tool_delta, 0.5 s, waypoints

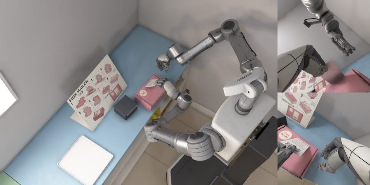R 181 1595 1169, 19 97 -15, -76 25 60, 22, tips 15 32 134, 25 70 136, 6 70 135, -11 70 131. L 136 1599 1066, -67 53 52, 41 85 -33, 0, tips 18 -47 133, 18 -57 135, 7 -48 68, -11 -47 60. Base. Camera 2527, 1 85 53, 100 -1 0

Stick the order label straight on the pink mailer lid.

R551513504503498500501t500500500i500500500m500500500r500501500 L501536498500500500500t500481491i505527486m500500500r500500500 B500500500
